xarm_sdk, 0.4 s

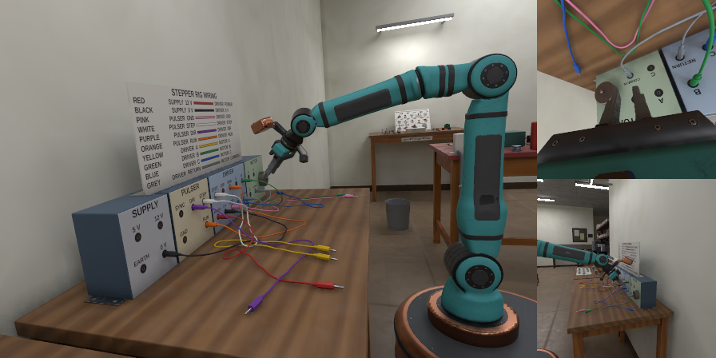R 692 195 123, 66 5 -75, -6 100 1, 22. Camera 3 1161 310, 58 -80 -18, -81 -57 -9
arm.set_servo_cartesian([692.2, 195.3, 122.7, 179.4, 41.3, -176.8])
arm.set_gripper_position(170)

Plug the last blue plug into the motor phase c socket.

arm.set_servo_cartesian([712.7, 96.4, 70.7, 180.0, 36.8, -189.3])
